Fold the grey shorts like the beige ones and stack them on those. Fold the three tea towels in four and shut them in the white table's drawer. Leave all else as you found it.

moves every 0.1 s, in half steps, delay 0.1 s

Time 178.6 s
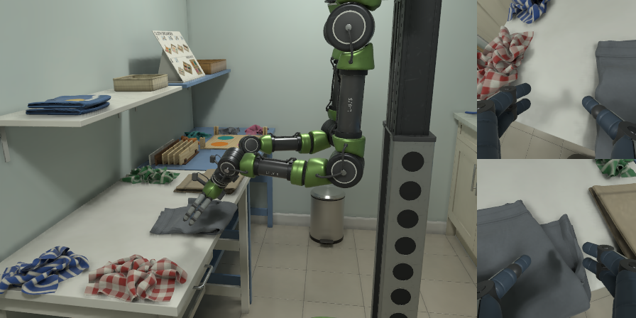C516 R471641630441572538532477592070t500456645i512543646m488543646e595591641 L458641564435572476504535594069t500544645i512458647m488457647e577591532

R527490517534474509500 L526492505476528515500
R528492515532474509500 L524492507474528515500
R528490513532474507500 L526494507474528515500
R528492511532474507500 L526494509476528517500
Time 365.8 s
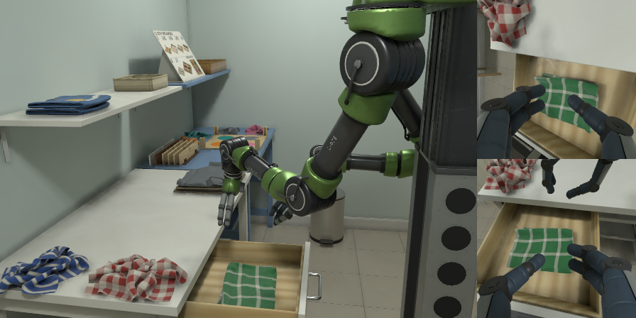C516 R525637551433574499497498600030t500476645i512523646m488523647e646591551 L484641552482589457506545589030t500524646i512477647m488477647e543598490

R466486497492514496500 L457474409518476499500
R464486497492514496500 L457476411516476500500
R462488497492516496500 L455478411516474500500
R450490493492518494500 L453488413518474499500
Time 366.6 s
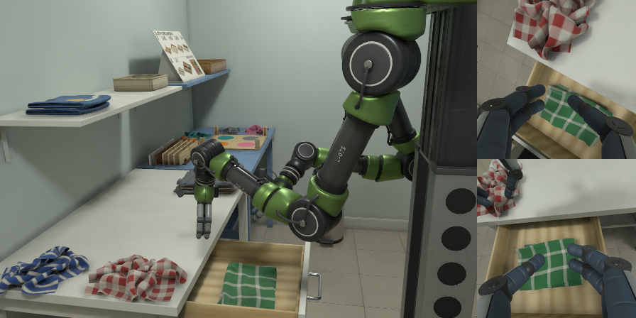C516 R508634550438578505518508598030t500476645i512523646m488523647e630601562 L467637523494596474479524595030t500524646i512477647m488477647e542603472

R423494484488522494500 L445510416518472499500
R423494482490524494500 L445510416518474499500
R425494482490524494500 L446510418520474499500
R423496482488524492500 L446514422520474499500
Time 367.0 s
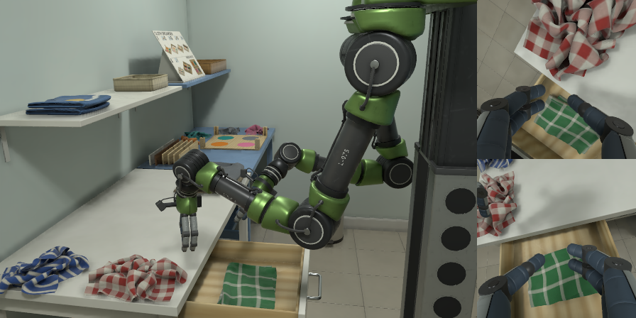C516 R495633547442581507531514594030t500476645i512523646m488523647e615606564 L458639510498599485464513592030t500524646i512477647m488477647e541604466

R421498484488524492500 L450518427518476501500
R415506481488524492500 L458530439514480502500
R413512479486526492500 L467542453510484500500
R409516475486526492500 L471550463508488500500
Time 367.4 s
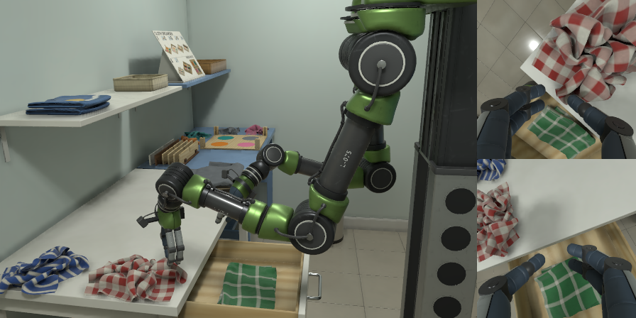C516 R481634544448585509545518587030t500476645i512523646m488523647e600608564 L449643498499600495452504587030t500524646i512477647m488477647e540604462

R411518477486526492500 L473550469506490500500
R423516480488524494500 L477542473506492502500
R441512484492518494500 L483532478504494502500
R466504489 L492518486
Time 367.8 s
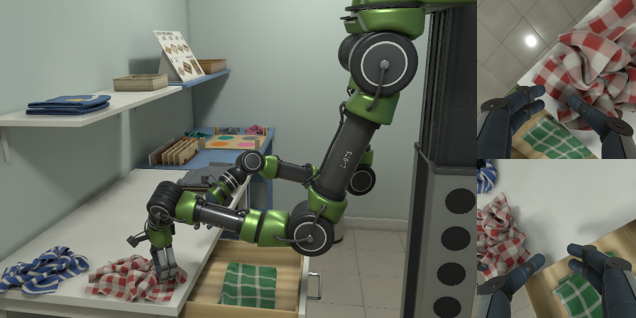C516 R466637540453588510559522578030t500476645i512523646m488523647e585609562 L445651493500600499447501585030t500524646i512477647m488477647e539603461

R486500494498504500500 L498508494
hold
hold
hold
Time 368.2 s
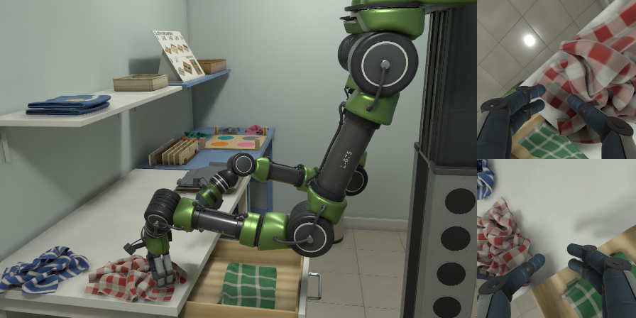C516 R463638539454588510561523576030t500476645i512523646m488523647e583608561 L444653492499600500446500584030t500524646i512477647m488477647e538603460

hold
hold
hold
R502500502 L500498502
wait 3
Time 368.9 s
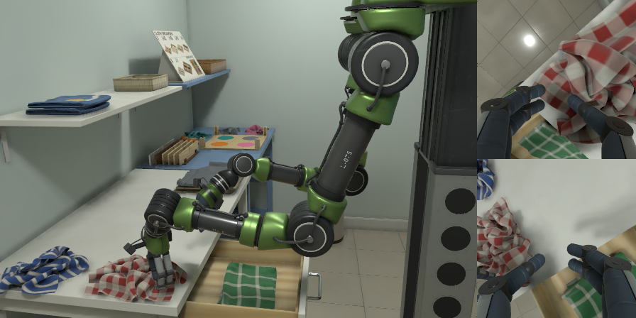C516 R463638540454588510561523576030t500476645i512523646m488523647e583608561 L443653492499600499446500584030t500524646i512477647m488477647e538603461

L504512500
L506528500
L506540500502500498500
L506540500
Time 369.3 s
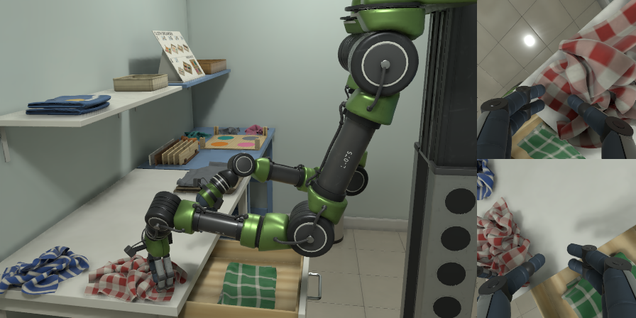C516 R463638540454588510561523576030t500476645i512523646m488523647e583608561 L444657492500600500446500584030t500524646i512477647m488477647e539603460

L504526498
hold
hold
L502500500
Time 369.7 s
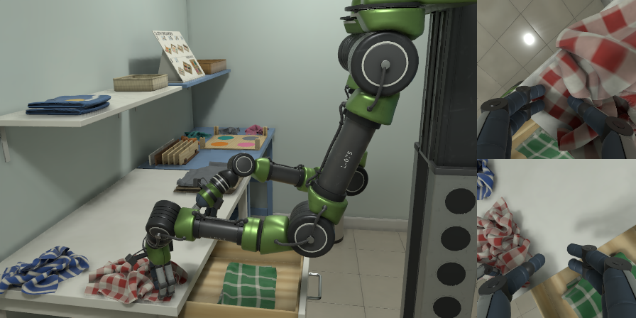C516 R463638540454588510561523576030t500476645i512523646m488523647e583608561 L444660492500600500446500584029t500524646i512477646m488477647e539603460

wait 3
L502502500
hold
hold
L502504500t500501500m500499500
hold
L502502500t500497499i500502500m500502500
Lt500490497i500507498m500508498
Lt500483494i500512496m500513496
L502502500t500482493i500514496m500514495
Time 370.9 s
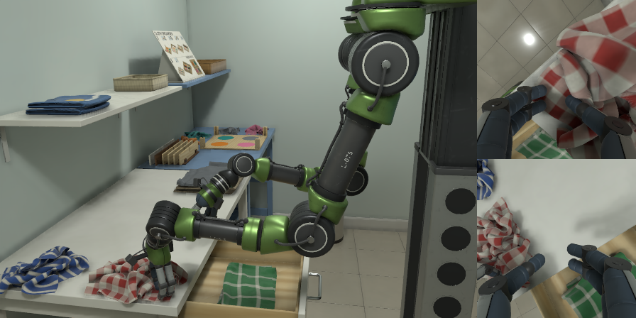C516 R463638540454588510561523576030t500476645i512523646m488523647e583608561 L444661492500600500446500584015t500515643i512483645m488484645e539603460

Lt500485494i500513496m500513496
L502500500t500511505i500494503m500493503
L502500500t500513507i500493504m500492505
L502502500
